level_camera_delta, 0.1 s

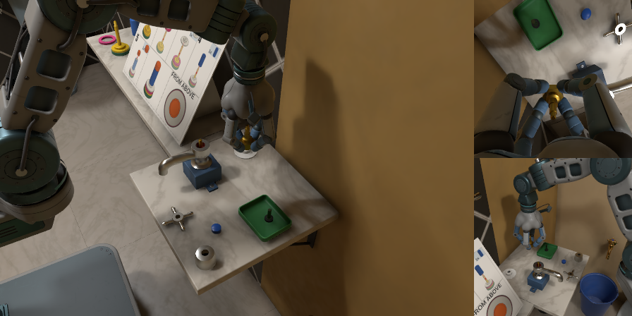R 28 572 651, 0 100 0, -76 0 65, 25, tips 0 -22 156, 22 0 157, 0 22 157, -22 0 157. Camera 705, 1 69 72, 100 -1 0

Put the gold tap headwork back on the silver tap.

R476491504500481500485t500520489i467500479m500466478r534500478
